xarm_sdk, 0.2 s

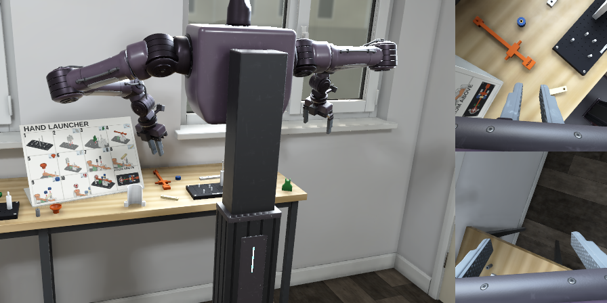R 422 -524 250, 30 -23 -92, -88 -43 -18, 110. L 418 162 173, 22 -30 -93, -79 -61 0, 23. Base. Camera -1239 487 709, 90 -33 -30, -33 -94 5
right.set_servo_cartesian([422.1, -524.1, 250.0, -168.9, -19.6, -67.6])
right.set_gripper_position(850)
left.set_servo_cartesian([417.7, 161.9, 173.2, 179.7, -21.8, -52.2])
left.set_gripper_position(179)
base.move(0.0, 0.0, 0.0)

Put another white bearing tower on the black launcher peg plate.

right.set_servo_cartesian([435.3, -509.5, 225.6, -171.4, -19.4, -70.5])
left.set_servo_cartesian([417.4, 162.2, 172.9, 179.7, -21.8, -52.2])
